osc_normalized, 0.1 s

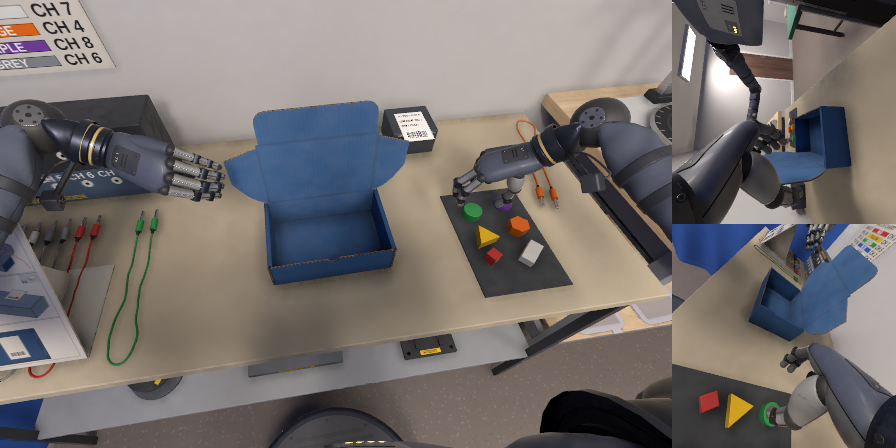R 499 -369 109, 5 -1 -100, 29 96 0, 61, tips 15 12 124, 24 89 126, 6 89 125, -10 40 66, -21 39 59. L 546 160 199, 39 -60 -69, 74 65 -15, 65, tips 15 -7 124, 21 -87 126, 4 -87 126, -13 -87 122, -28 -89 109. Camera 122 -11 616, 58 -9 -81, -15 -99 0

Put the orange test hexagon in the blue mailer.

[0.005, -0.147, -0.022, 0.003, 0.014, 0.026, -0.20, 0.000, 0.000, 0.000, 0.000, 0.000, 0.000, 0.000, 0.000, 0.000, 0.000, 0.000, 0.000, 0.000, 0.000, 0.000, 0.000, 0.000, 0.000, 0.000, 0.000, 0.000, -0.35, 0.000, 0.000, 0.000, 0.000, 0.000, 0.000, 0.000, 0.000, 0.000, 0.000, 0.000, 0.000, 0.000, 0.000, 0.000]
